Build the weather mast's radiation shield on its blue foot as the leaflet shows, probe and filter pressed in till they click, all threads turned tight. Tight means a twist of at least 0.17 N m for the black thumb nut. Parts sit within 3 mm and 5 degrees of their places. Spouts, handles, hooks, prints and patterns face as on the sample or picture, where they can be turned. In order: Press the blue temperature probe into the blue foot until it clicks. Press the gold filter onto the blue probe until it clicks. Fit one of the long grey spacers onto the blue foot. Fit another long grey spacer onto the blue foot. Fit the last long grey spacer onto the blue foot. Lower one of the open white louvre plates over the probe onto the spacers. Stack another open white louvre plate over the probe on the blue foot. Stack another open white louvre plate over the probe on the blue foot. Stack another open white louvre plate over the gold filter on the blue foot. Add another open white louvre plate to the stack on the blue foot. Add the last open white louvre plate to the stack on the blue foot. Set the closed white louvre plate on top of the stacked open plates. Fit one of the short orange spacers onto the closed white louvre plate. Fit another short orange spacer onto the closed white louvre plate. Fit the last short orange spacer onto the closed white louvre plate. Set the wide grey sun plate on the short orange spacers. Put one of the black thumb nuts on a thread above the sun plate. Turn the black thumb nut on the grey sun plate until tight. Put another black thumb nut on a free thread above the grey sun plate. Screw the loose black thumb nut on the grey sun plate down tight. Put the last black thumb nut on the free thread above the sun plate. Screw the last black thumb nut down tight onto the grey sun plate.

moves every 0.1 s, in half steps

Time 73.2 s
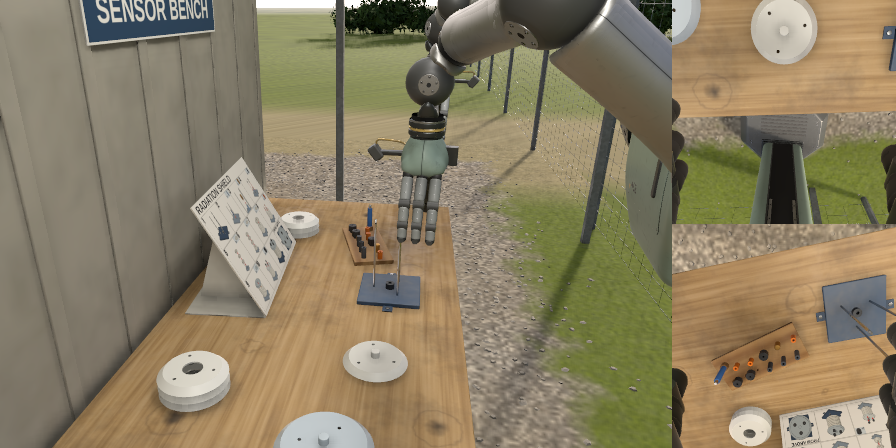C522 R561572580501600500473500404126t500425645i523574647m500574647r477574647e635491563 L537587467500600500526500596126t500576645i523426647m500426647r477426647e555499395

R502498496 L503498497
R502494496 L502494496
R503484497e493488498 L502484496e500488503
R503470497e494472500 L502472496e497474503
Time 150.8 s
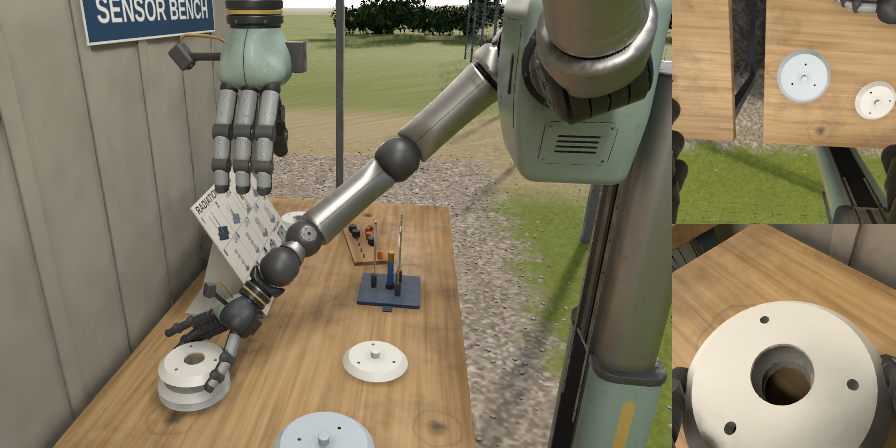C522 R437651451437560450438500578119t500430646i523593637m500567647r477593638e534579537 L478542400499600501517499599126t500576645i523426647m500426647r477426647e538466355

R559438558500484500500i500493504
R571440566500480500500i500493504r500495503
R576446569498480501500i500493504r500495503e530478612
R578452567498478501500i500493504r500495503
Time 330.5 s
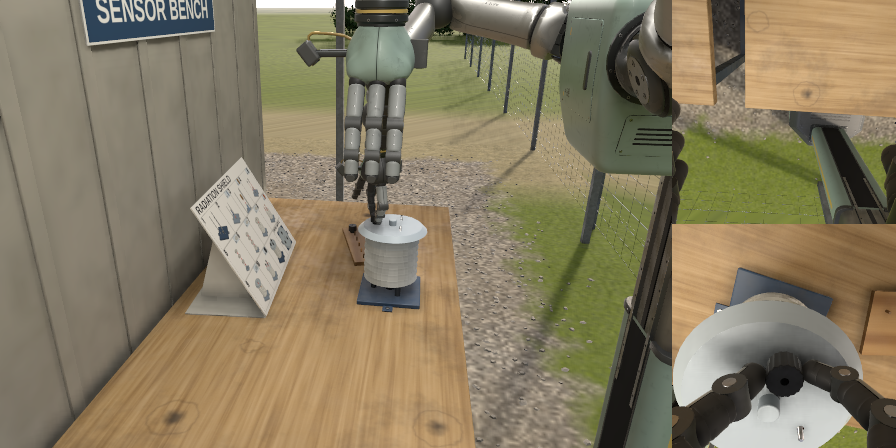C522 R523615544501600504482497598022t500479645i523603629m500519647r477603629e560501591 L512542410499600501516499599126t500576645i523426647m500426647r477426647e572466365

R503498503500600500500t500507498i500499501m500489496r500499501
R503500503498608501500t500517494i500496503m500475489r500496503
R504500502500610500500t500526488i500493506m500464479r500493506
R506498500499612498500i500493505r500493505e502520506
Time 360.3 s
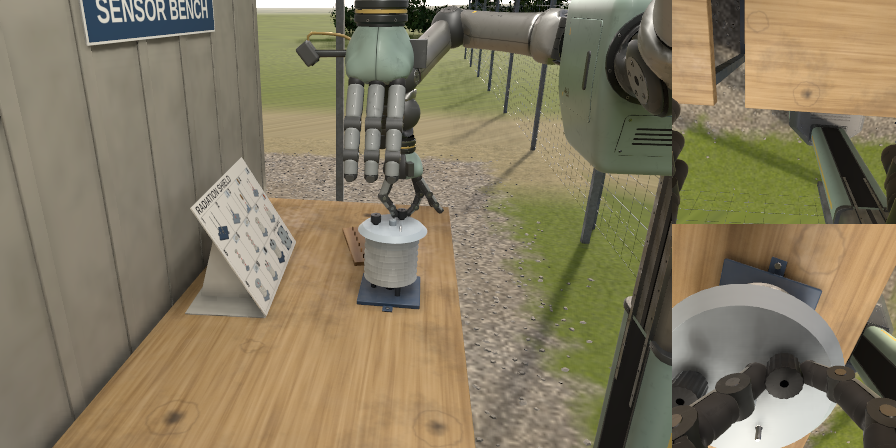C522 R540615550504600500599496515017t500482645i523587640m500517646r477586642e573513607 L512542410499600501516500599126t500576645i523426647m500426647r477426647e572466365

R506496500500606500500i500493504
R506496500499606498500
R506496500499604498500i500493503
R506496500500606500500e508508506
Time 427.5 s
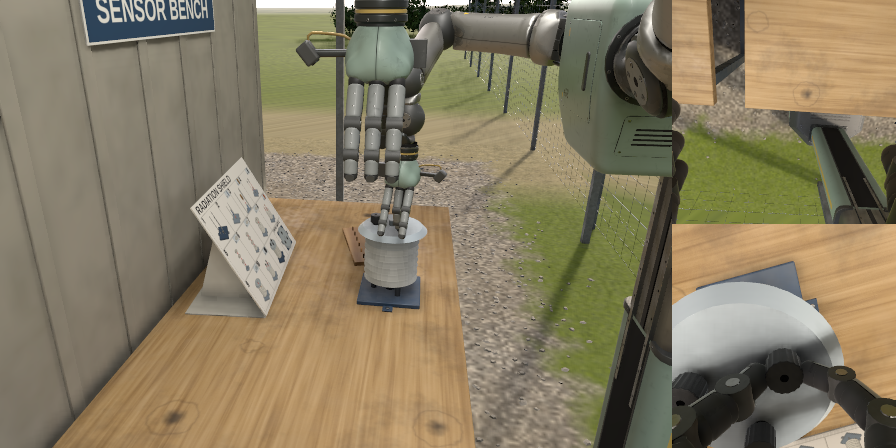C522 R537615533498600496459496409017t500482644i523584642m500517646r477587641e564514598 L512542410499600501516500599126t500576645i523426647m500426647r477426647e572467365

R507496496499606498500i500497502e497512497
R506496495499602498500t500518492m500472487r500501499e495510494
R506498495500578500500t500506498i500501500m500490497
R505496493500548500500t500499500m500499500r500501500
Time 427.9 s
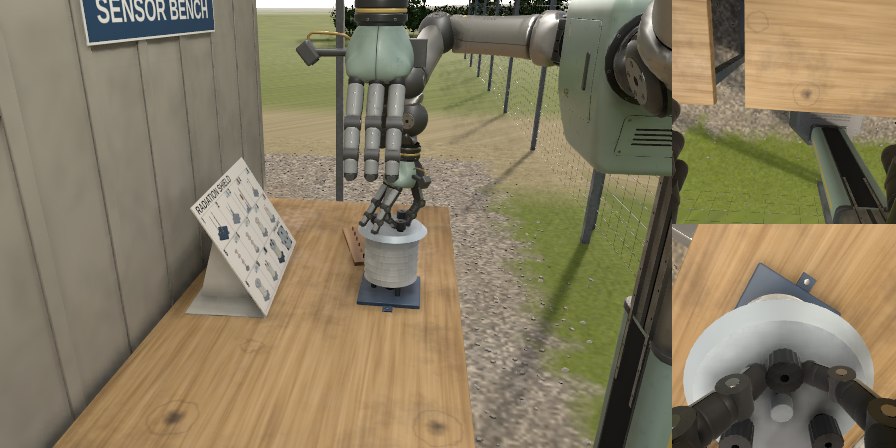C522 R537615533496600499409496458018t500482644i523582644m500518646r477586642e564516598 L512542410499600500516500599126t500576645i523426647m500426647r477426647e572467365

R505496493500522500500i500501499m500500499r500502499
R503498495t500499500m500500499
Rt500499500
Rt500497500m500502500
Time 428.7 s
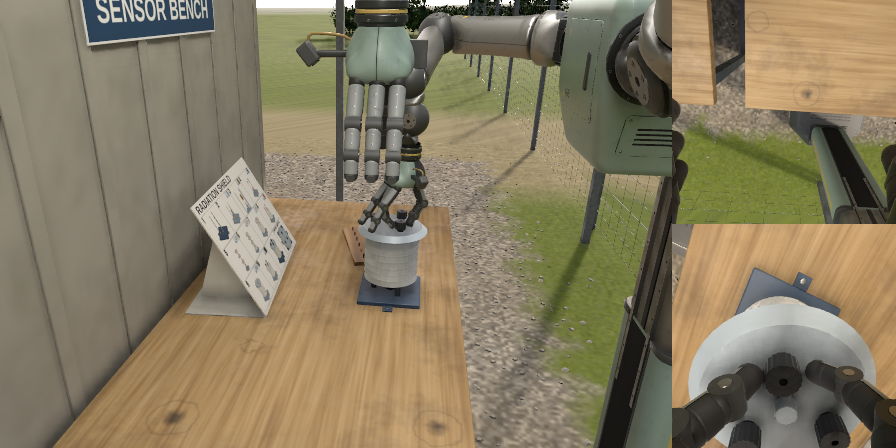C522 R537615532496600498409495458027t500477644i523584643m500522646r477588641e564516598 L512542410499600501516499599126t500576645i523426647m500426647r477426647e572467365

R504500502500404500500t500499500i500513491m500501500r500508494e501484502
R501500502501390502500t500499500i500511492
R501498502501384502500i500510493r500512490
R501498502500382500500t500499500
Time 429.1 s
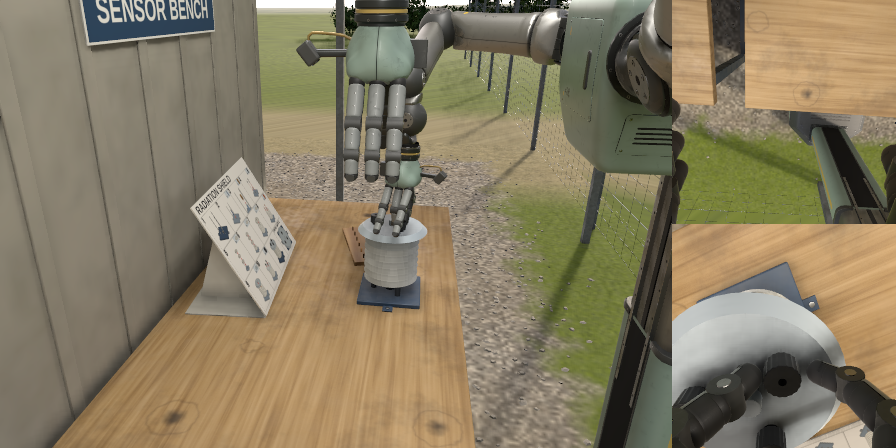C522 R537615533498600496466496406029t500476644i523599633m500523646r477593637e564513598 L512542410499600501516500599126t500576645i523426647m500426647r477426647e572466365

R501498502500382500500i500504497r500509493e494484490
R501500502501382502500
R501498502501380502500i500502498
R503498500500380500500r500502498e488478484
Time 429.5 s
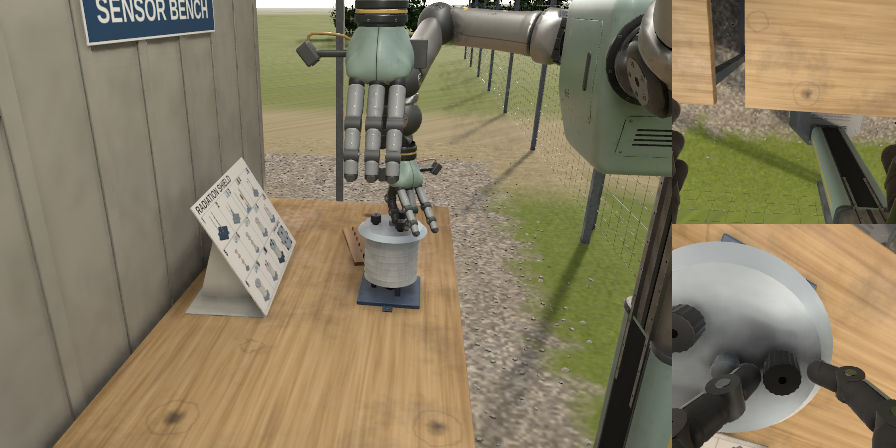C522 R537615533502600496551496414030t500475644i523602630m500523646r477601630e562510596 L512542410499600501516500599126t500576645i523426647m500426647r477426647e572467365

R503498500500382500500
R501498502500382503500
R502500499500384503500e487478479
R503500500501382502500
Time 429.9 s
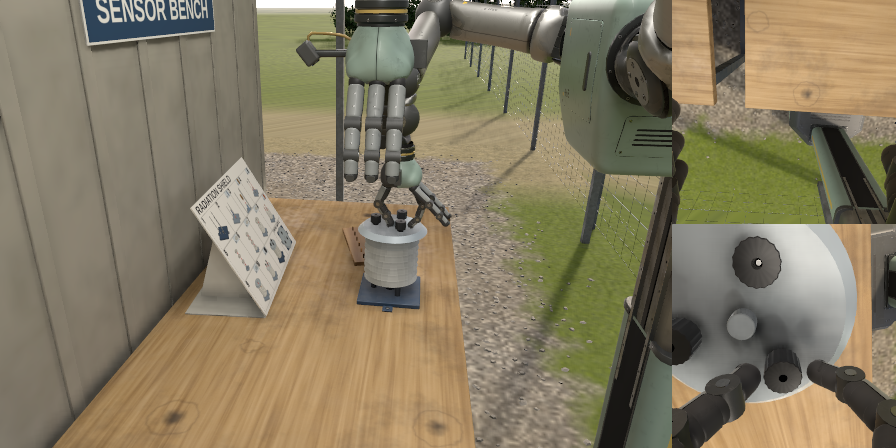C522 R537615533504600499599496485030t500475644i523603629m500523646r477602629e560505592 L512542410499600501516500599126t500576645i523426647m500426647r477426647e572467365

R500498500501380502500
R502498499500388500500t500501500m500499500e488478474
R503498500500422500500t500504500m500496500
R504498502500460500500
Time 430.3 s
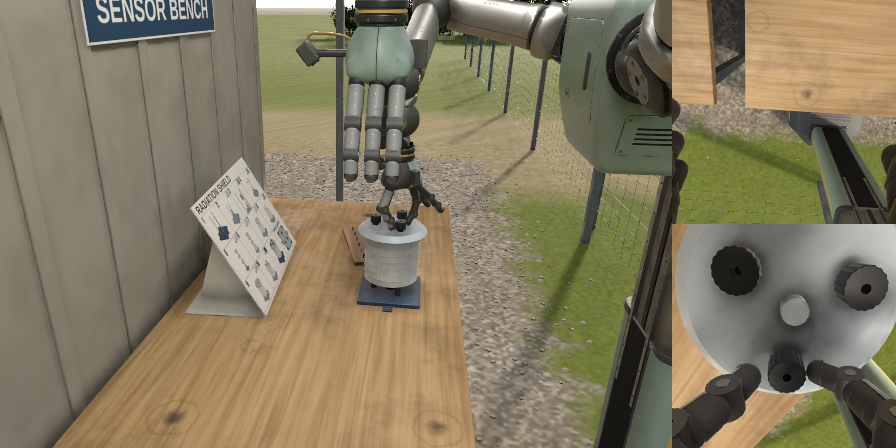C522 R537615533504600503581495559028t500476644i523603629m500522646r477602629e558500587 L512542410499600501516500599126t500576645i523426647m500426647r477426647e572467365

R504500502500500500500t500504500m500496500
R501500502500536500500t500504500m500501500
R501498502500570500500t500504500
R503498503500594500500t500504500
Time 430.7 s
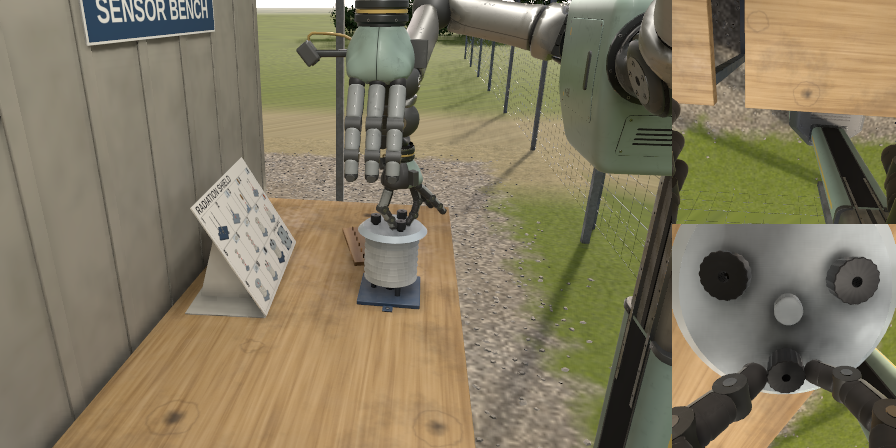C522 R537615533505600502592495540023t500480645i523603629m500521646r477602629e558502589 L512542410499600501516499599126t500576645i523426647m500426647r477426647e572467365

R504500502500606500500t500499500e509518519
R505500503500608500500t500513495i500497503m500479492r500498502
R505498503499606498500t500526487i500494505m500460478r500494505
R507498505499606498500t500536478i500494505m500451465e512520519
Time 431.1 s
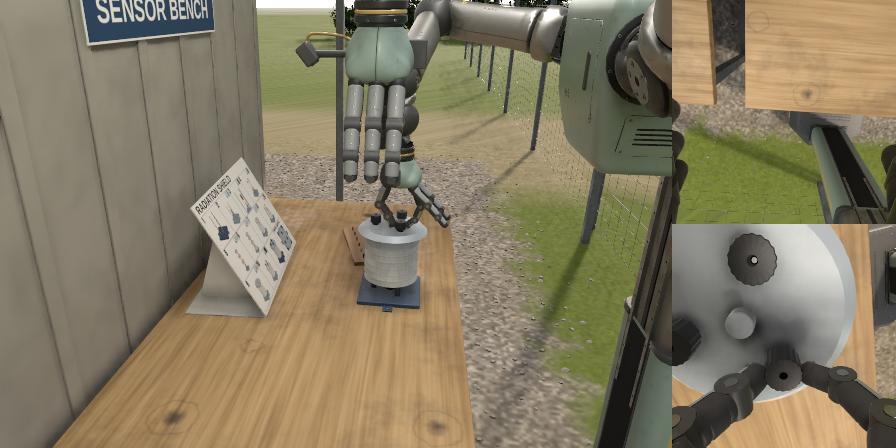C522 R537615532504600498592495462018t500481645i523601631m500517645r477601631e560507593 L512542409499600501516499599126t500576645i523426647m500426647r477426647e572467365

R505498503500604500500i500494505m500454467r500494505e510516518
R505498503500608500500t500536478i500494505m500454467r500494505
R507498502499608498500i500494505r500493505e509518513
R508498501499608498500i500493505r500493505
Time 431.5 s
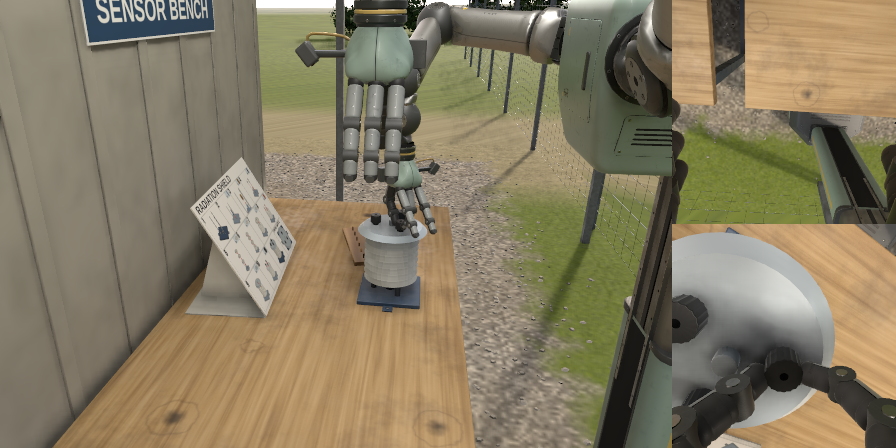C522 R536615533501600496537496407017t500482644i523594637m500516645r477593637e563510597 L512542410499600501516500599126t500576645i523426647m500426647r477426647e572467364

R510498499499606498500
R510498499499606498500r500495503e504512505
R510498496499606498500i500498501
R509496495499606498500t500535479i500498501m500453466
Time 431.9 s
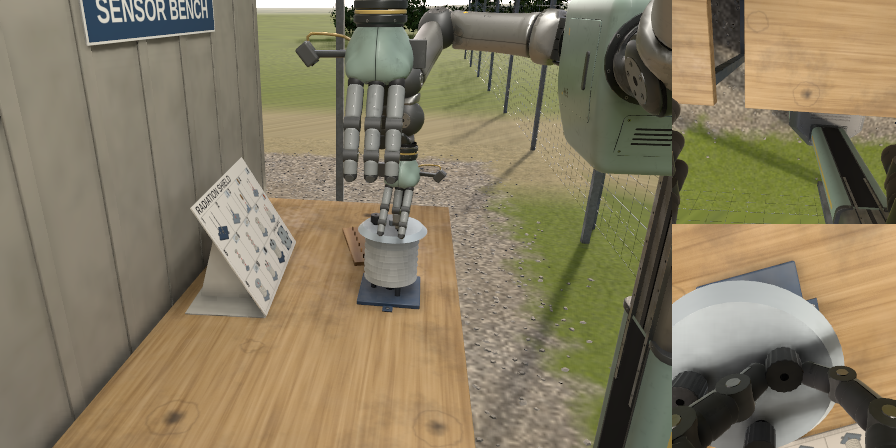C522 R536615533498600496460496409016t500482644i523588640m500517645r477587641e564513598 L512542410499600501516500599126t500576645i523426647m500426647r477426647e572467364

R509498495499608498500i500497502r500497502
R508496493500602500500i500496502r500496502e493510492
R506496492500576500500e492506491
R506498492500548500500e495504497
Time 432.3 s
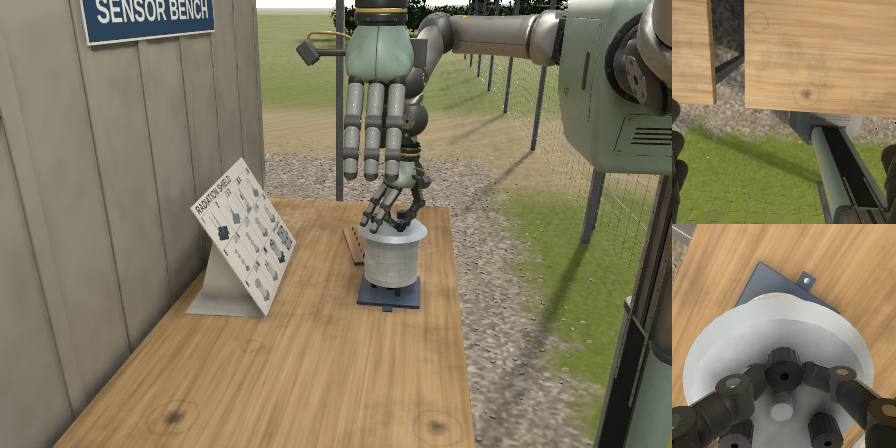C522 R537615534496600499410496458016t500482644i523584643m500517645r477583643e564516598 L512542410499600500516500599126t500576645i523426647m500426647r477426647e572467365

R505496493499524498500i500498501r500498501e496502495
Ri500497501r500498501
hold
R503496492498498501500
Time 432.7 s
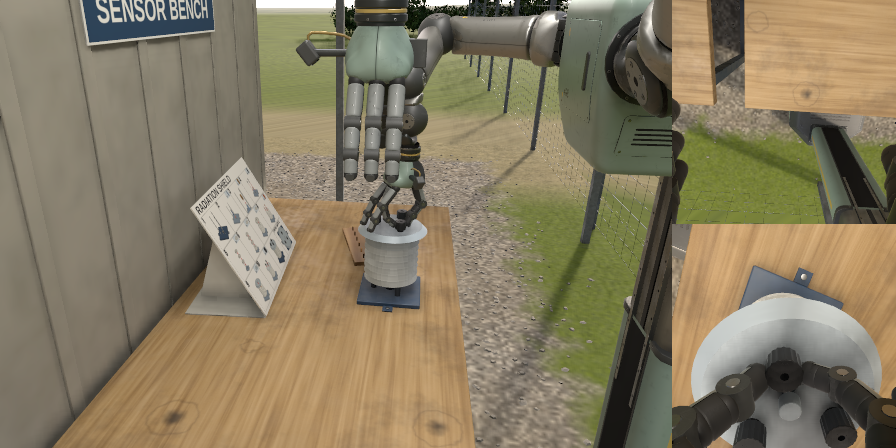C522 R537615534496600499405496468016t500482644i523581644m500517645r477581644e563516598 L512542410499600500516500599126t500576645i523426647m500426647r477426647e572467365

Ri500497501r500499500
R503498497500500500500
hold
R503498497r500498501
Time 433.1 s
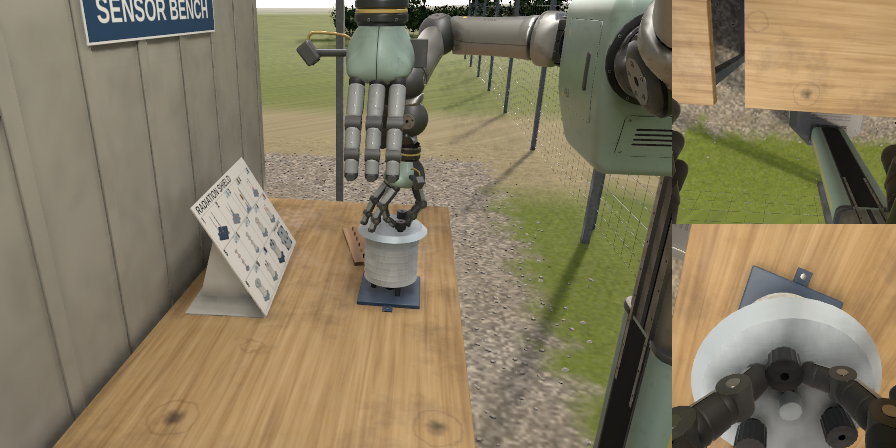C522 R537615534496600499405496469016t500482644i523578645m500517645r477580644e564516598 L512542410499600501516500599126t500576645i523426647m500426647r477426647e572467365

hold
R503498500500500500500
hold
hold
hold
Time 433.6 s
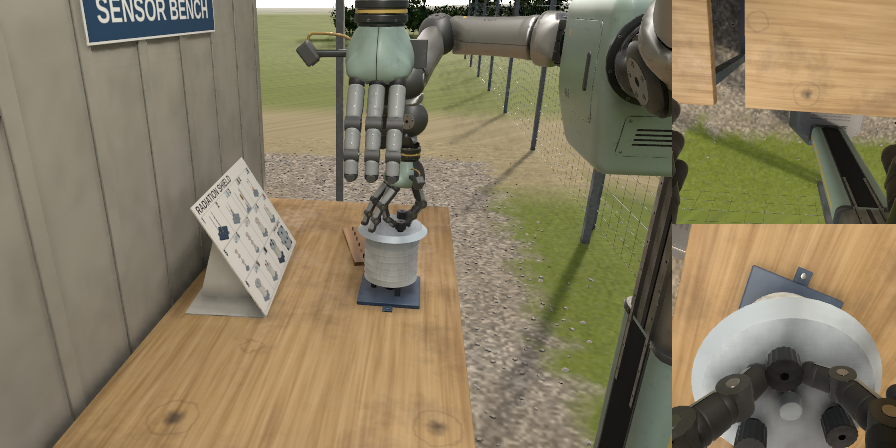C522 R537615534496600499405496469016t500482644i523578645m500517645r477578645e564516598 L512542410499600501516500599126t500576645i523426647m500426647r477426647e572467365

R503498500500498500500t500533481m500454469
R505498496498490501500t500517493m500475489
R505496493498480501500t500499500m500499500
R505496493500464500500m500500501
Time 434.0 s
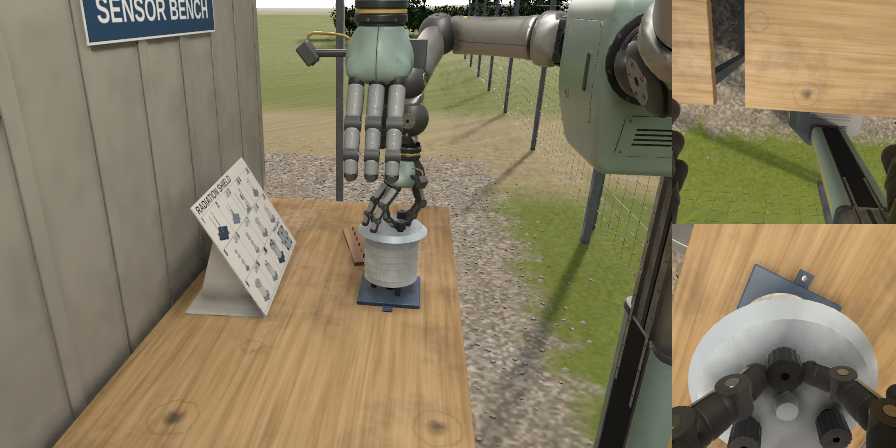C522 R537615533496600499409495459020t500481644i523578645m500518646r477578645e564516598 L512542410499600501516500599126t500576645i523426647m500426647r477426647e572467365

R505498493500448500500m500500499
R503498495500424500500t500500499m500500499
R503498497500406500500t500499500m500500499e500488500
R503498500500398500500t500499499m500501499
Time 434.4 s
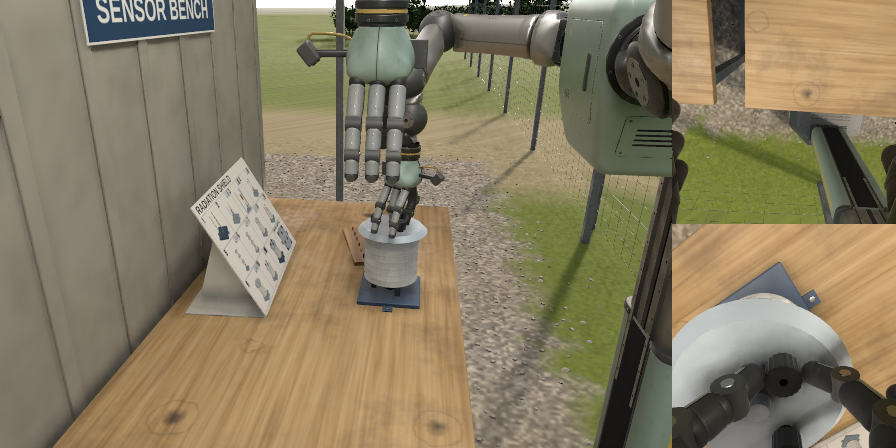C522 R537615533498600496448496415023t500479644i523578645m500519645r477578645e564515598 L513542410499600501516499599126t500576645i523426647m500426647r477426647e572467365

R501498502501396502500m500501500
R500498503500396503500e496484493
R500500503500396500500
R501500502500396500500
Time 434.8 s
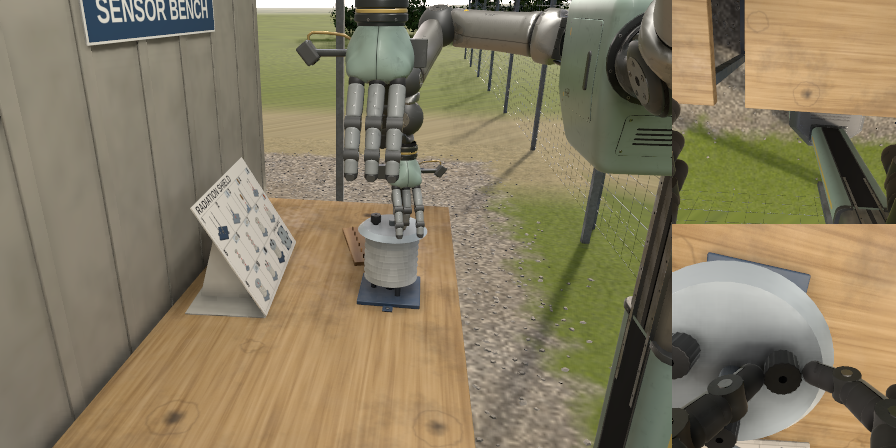C522 R537615533501600496523496403024t500478643i523578645m500520645r477578645e563512597 L512542410499600501516500599126t500576645i523426647m500426647r477426647e572467365

R503500500500396500500e491486487
R502498499501394502500
R502498499501394502500
R503498500500396500500e488480484
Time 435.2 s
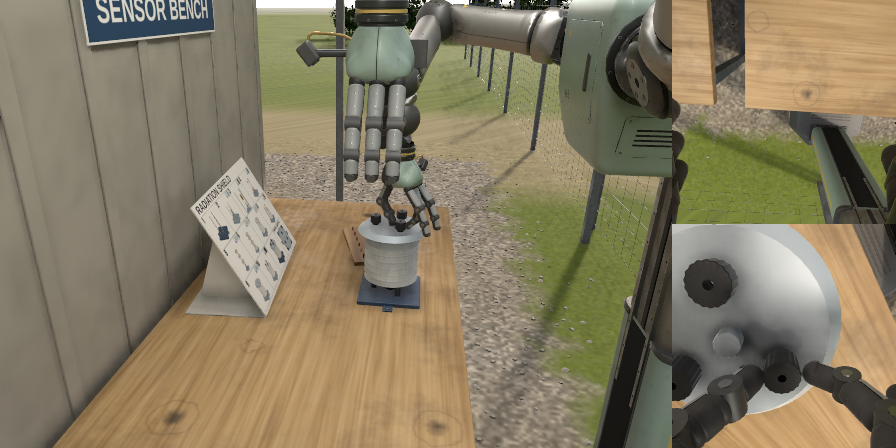C522 R537615533504600498585496448024t500478643i523578645m500520645r477578645e561509594 L512542410499600501516500599126t500576645i523426647m500426647r477426647e572467365

R501498502500396500500t500501500
R502498499498394501500
R503500500500396500500t500500501i500506497m500501500r500506497e490480482
R503498500501396502500t500499501i500511494m500502501r500512493
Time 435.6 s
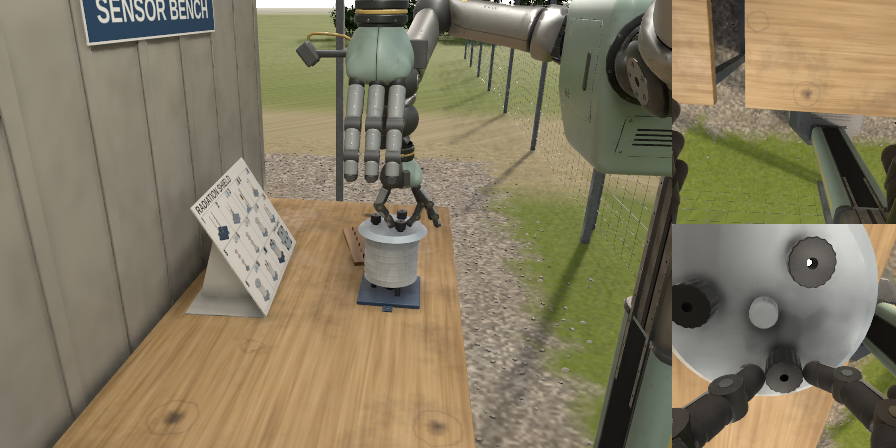C522 R537615533505600501597495523025t500478644i523581644m500520645r477580644e559504590 L512542410499600501516500599126t500576645i523426647m500426647r477426647e572467365

R503498500501400502500i500524485r500524484
R503498500498426501500t500502501m500498501
R503500500498462501500t500503501m500497501e498492494
R503500503500502500500t500504501m500496501
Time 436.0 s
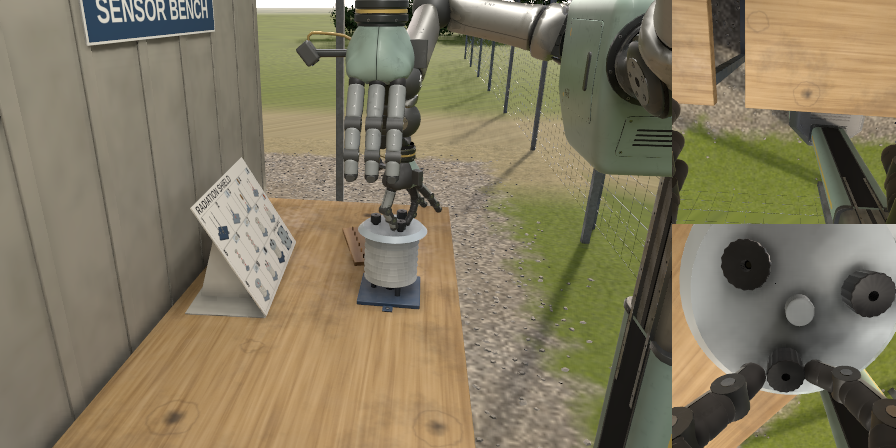C522 R537615533504600503578496563023t500479645i523601631m500520647r477601630e558501588 L512542410499600501516499599126t500576645i523426647m500426647r477426647e572467365

R503498503500536500500t500505500m500501500
R501498502500572500500t500501500m500498500
R503500503500602500500t500513494i500499500m500479491r500497502e507518517
R504500505499614498500t500524488i500497503m500462480r500494505
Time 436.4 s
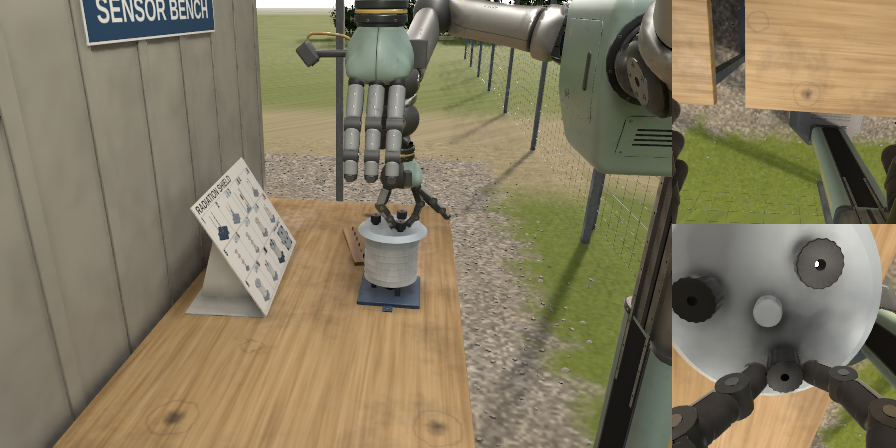C522 R537615533504600500600496508019t500481645i523600632m500518646r477601631e559504590 L512542410499600501516499599126t500576645i523426647m500426647r477426647e572467365

R504498502499616498500t500534479i500494505m500452465r500494505
R504498502500616500500t500533481i500494505m500454468r500494505e509520516
R505498503500618500500t500533481i500494505r500494505
R507496502499616498500t500532482i500494504m500455469r500493505
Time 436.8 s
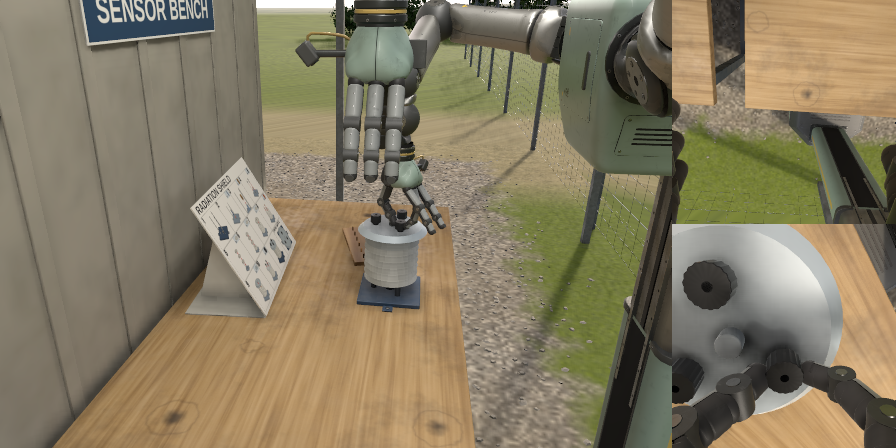C522 R537615533503600497570496429017t500482644i523593637m500517646r477594636e561508595 L512542410499600501516500599126t500576645i523426647m500426647r477426647e572467365

R507496502499614498500r500493504e512518516
R507498499500614500500i500497502r500493504
R507496499500616500500i500495503r500493504
R509496498499616498500t500531483i500495503m500455470r500493504e505514509
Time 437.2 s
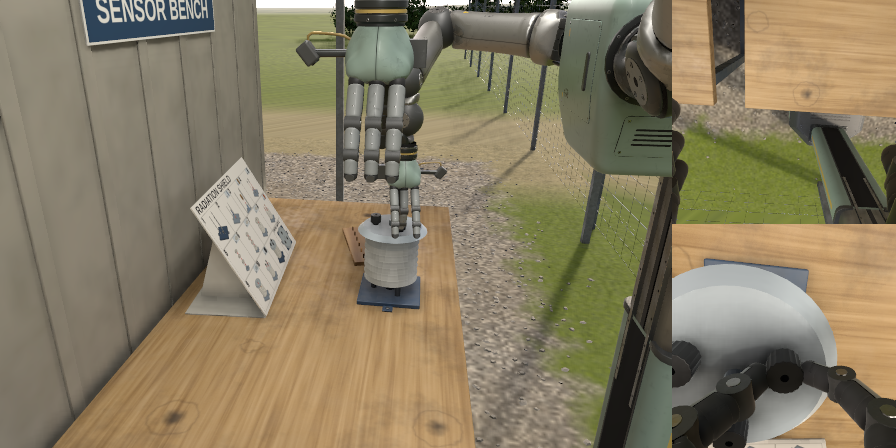C522 R537615533499600496492496400017t500482644i523587641m500517646r477585641e564513598 L512542410499600501516500599126t500576645i523426647m500426647r477426647e572467365

R507498496499612498500t500532482r500493504e501510504
R507496496499582498500i500497501r500494503e499506498
R507496496500552500500
R506498495500524500500t500531483i500497501r500497501
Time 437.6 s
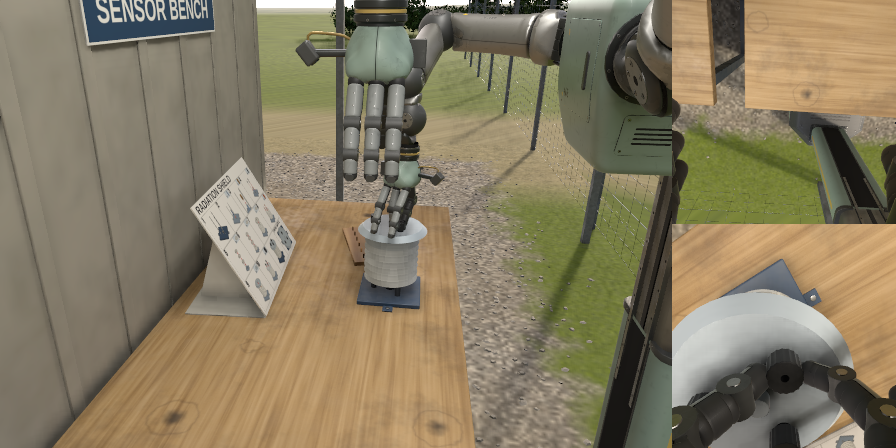C522 R537615533497600497442496418017t500482644i523583643m500517646r477579645e564514598 L512542410499600501516500599126t500576645i523426647m500426647r477426647e572467365

Ri500496502m500455470
Ri500495502
hold
hold
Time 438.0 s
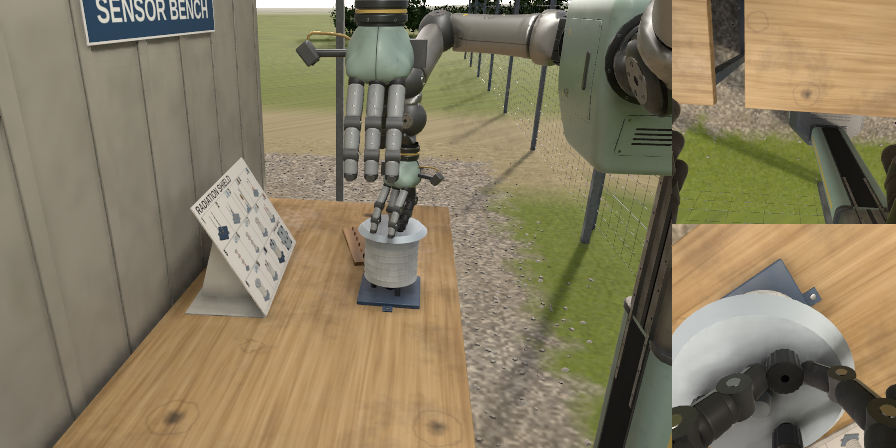C522 R537615533497600497441496419017t500482644i523578645m500517646r477577645e564515598 L512542410499600501516500599126t500576645i523426647m500426647r477426647e572467365

R506496495500516500500
R506496495500530500500
R506496495497536500500
R506496495497538500500
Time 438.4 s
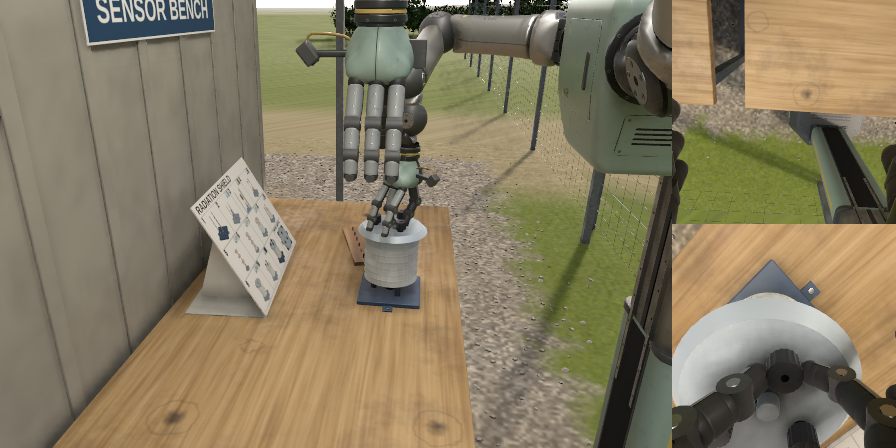C522 R537615533496600497425495434017t500482644i523578645m500517646r477577645e564516599 L512542410499600501516500599126t500576645i523426647m500426647r477426647e572467365

R506496495500536500500
R506496495500534500500
R506496492500526500500
R506496492500518500500
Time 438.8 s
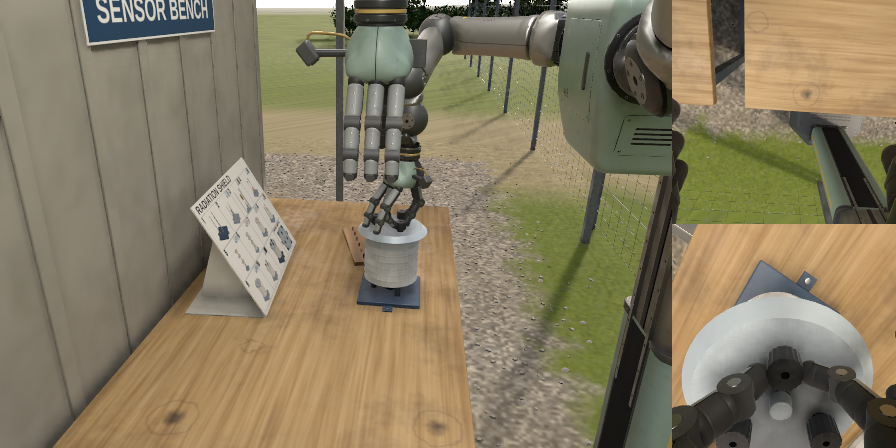C522 R537615534496600499412496452016t500483644i523578645m500517646r477577645e564517598 L512542410499600500516500599126t500576645i523426647m500426647r477426647e572467365

R506496492499514498500
R506496492497512500500
R505496490498512501500t500530484m500456471
R505496490500512500500
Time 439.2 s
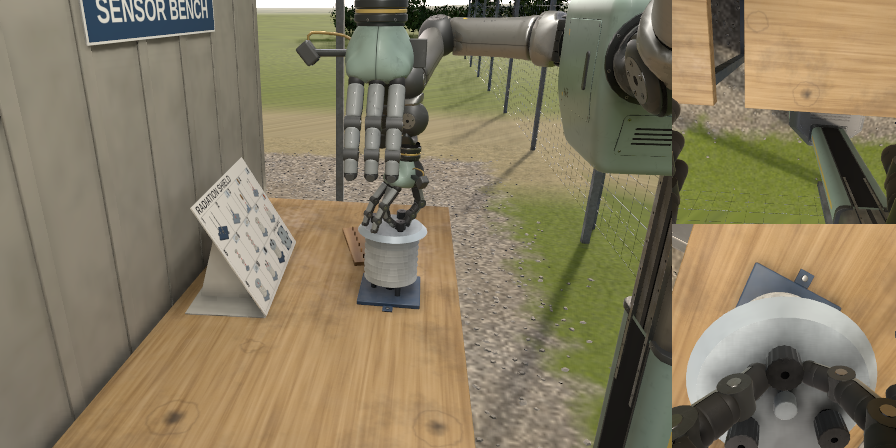C522 R537615534495600499408495461016t500483644i523578645m500517646r477577645e564517599 L512542410499600500516500599126t500576645i523426647m500426647r477426647e572467364

R505496490499512498500
R505496490499512498500t500529484e495492494
R505496490500512500500e493496492
R503498497500498500500e498508501
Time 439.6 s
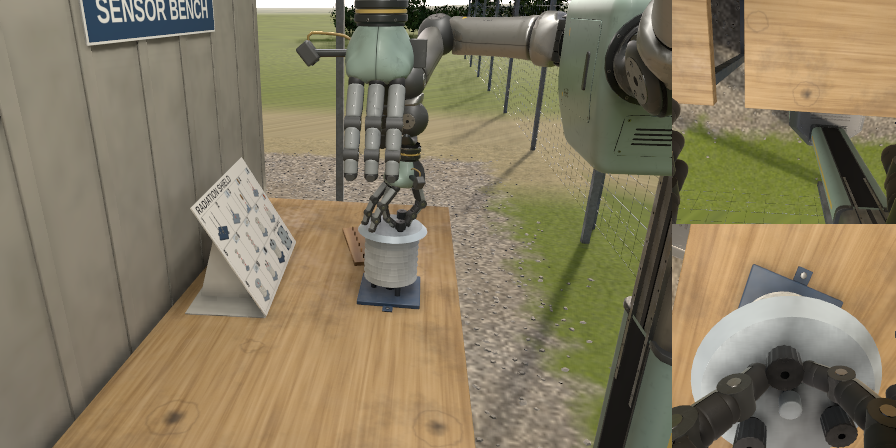C522 R537615534496600500405496468016t500483644i523578645m500517646r477577645e564517598 L512542410499600500516500599126t500576645i523426647m500426647r477426647e572467365

Re501506504
hold
hold
hold
R503498500
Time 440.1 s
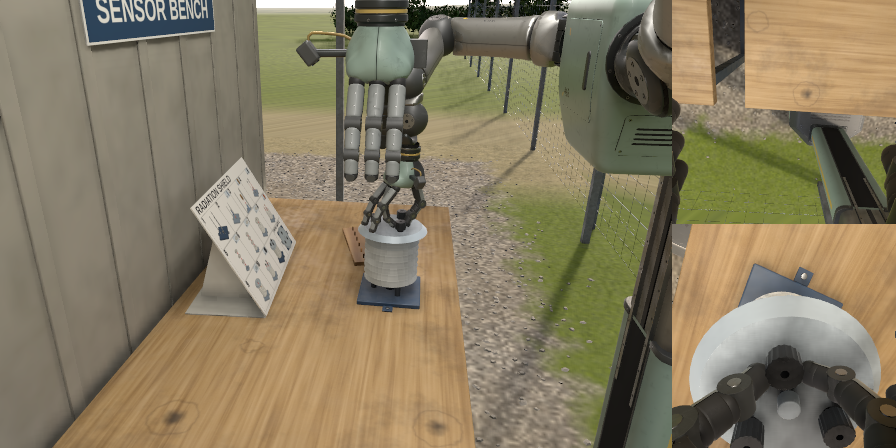C522 R537615534496600499406496466016t500483644i523578645m500517646r477577645e564517599 L512542410499600501516500599126t500576645i523426647m500426647r477426647e572467365

hold
hold
hold
R503498500
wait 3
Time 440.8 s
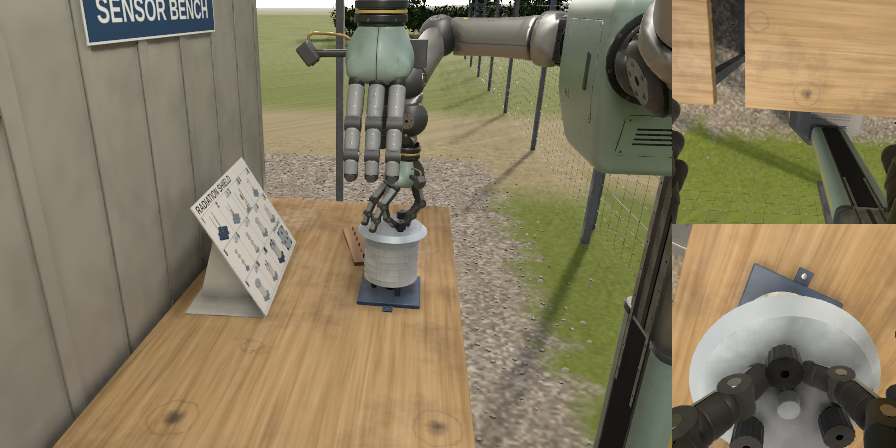C522 R537615534496600499406496465016t500483644i523578645m500517646r477577645e564517599 L512542410499600501516500599126t500576645i523426647m500426647r477426647e572467365

R504498499500494500500t500526486m500460475
R503498497500490500500t500513495m500480492
R503498497500492500500t500499500m500499500
R503496497m500501500
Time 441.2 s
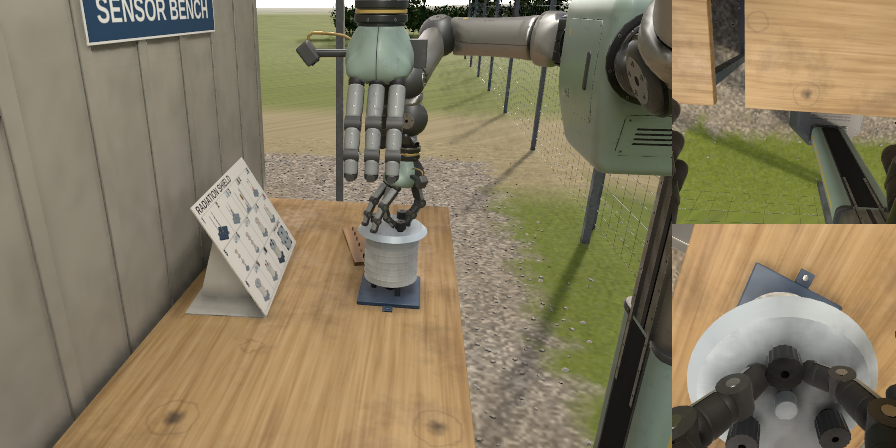C522 R537615534496600499408496460019t500481644i523578645m500518646r477577645e564517599 L512542410499600501516500599126t500576645i523426647m500426647r477426647e572467365

R503484497e497480497
R504468499e498460494
R504448505t500500499m500499499e507452505
R509436516t500496500i500503499m500503500r500503499e518442511
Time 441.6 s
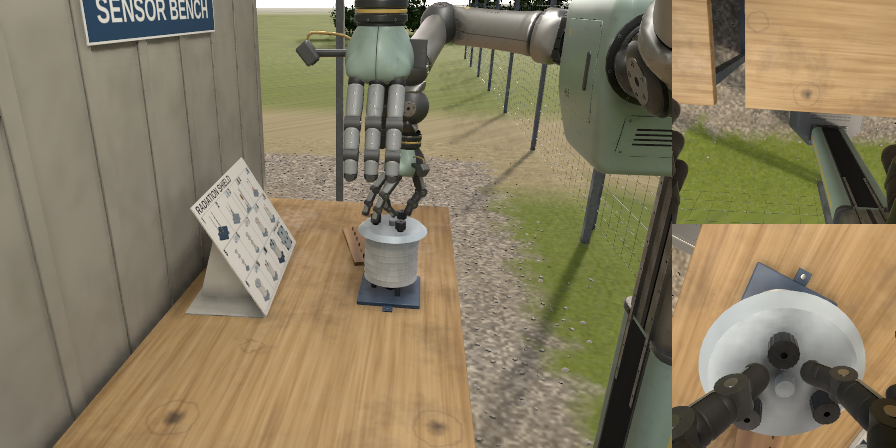C522 R537607534496600499408496460019t500481644i523578645m500519646r477578645e565510599 L512542410499600501516499599126t500576645i523426647m500426647r477426647e572467365

R518446548t500491500i500512494m500508500r500513493e542446532
R526458578t500487501i500514492m500511501r500514492e567462555
R533466599t500486501i500514492m500513501r500516490
R536468604t500486501i500513491m500513501r500512492
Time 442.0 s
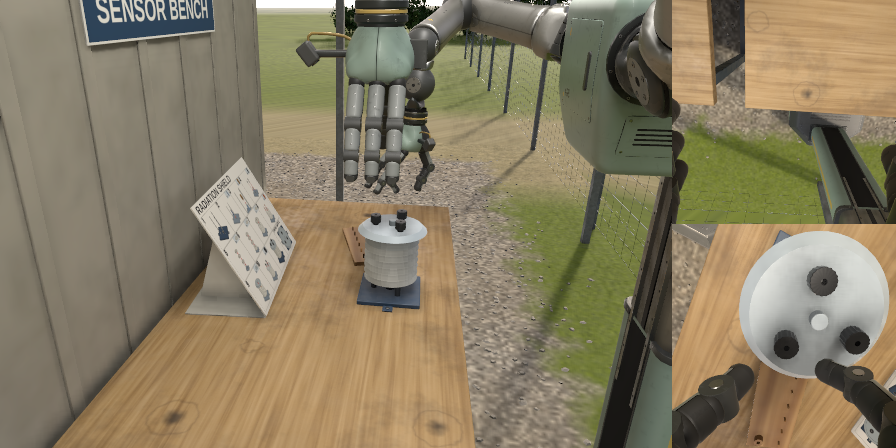C522 R543598551496600498408496460043t500469645i523593637m500530647r477593636e579502610 L512542410499600501516499599126t500576645i523426647m500426647r477426647e572467365

R536468604t500486500i500511492m500513500r500509493e601486558
R533466599t500486500i500507494m500512500r500507494e599484546
R527466583m500510500r500505496
R524472567
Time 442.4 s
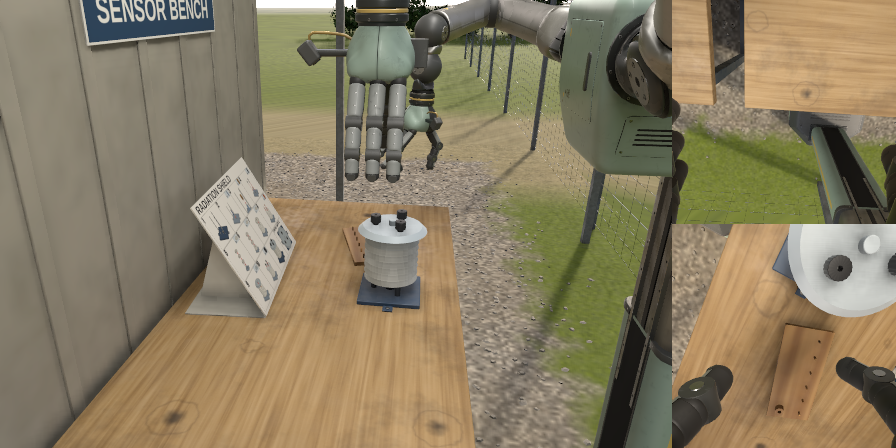C522 R549591571496600498408495460070t500455645i523600632m500544647r477602630e601501621 L513542410499600501516500599126t500576645i523426647m500426647r477426647e572467365

R516484545i500503497
R510496526m500501499
R505500512i500504496
hold
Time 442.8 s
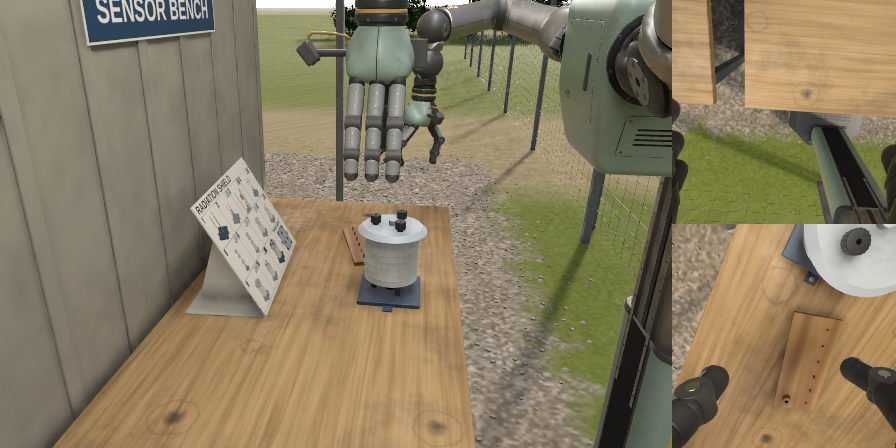C522 R551590577496600498408496460074t500454645i523599632m500545646r477603629e608503624 L512542410499600501516500599126t500576645i523426647m500426647r477426647e572467365

R502498499501500502500
hold
hold
hold
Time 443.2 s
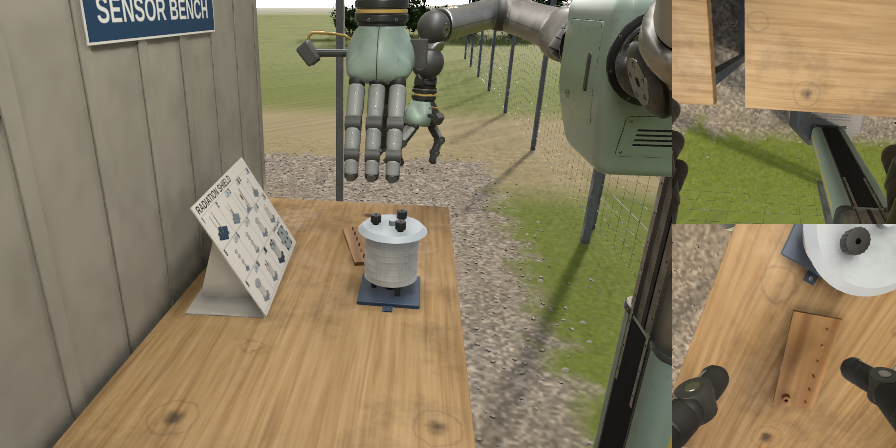C522 R551590576496600499408496460074t500453645i523599633m500545646r477602629e608503624 L512542410499600501516500599126t500576645i523426647m500426647r477426647e572467365

hold
hold
hold
hold
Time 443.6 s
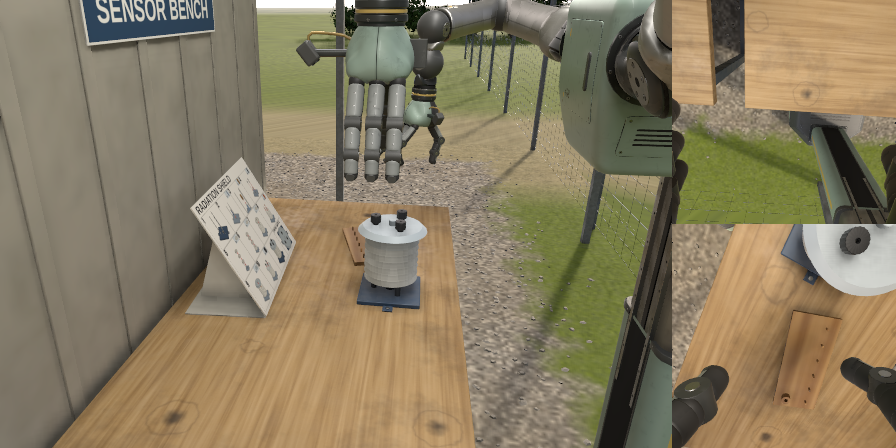C522 R551590576496600499408496460074t500453645i523599633m500545646r477602629e608503624 L512542410499600501516500599126t500576645i523426647m500426647r477426647e572467365

hold
hold
hold
hold
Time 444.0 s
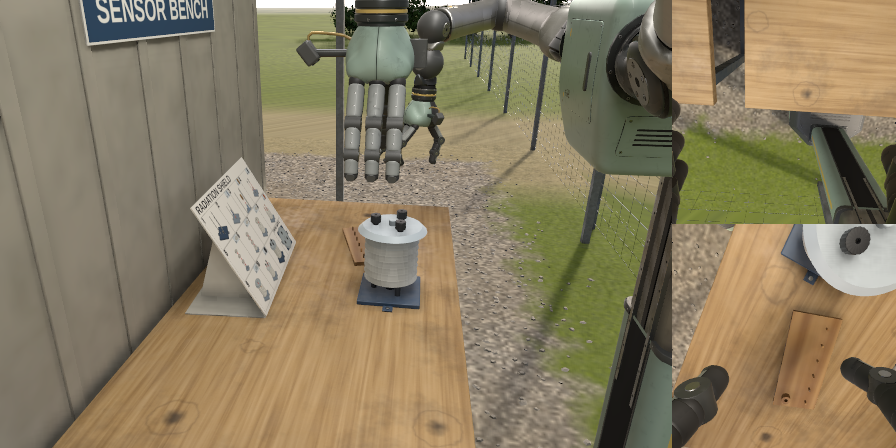C522 R551590576496600499408496460074t500453645i523599633m500545646r477602629e608503624 L512542410499600501516500599126t500576645i523426647m500426647r477426647e572467365

done
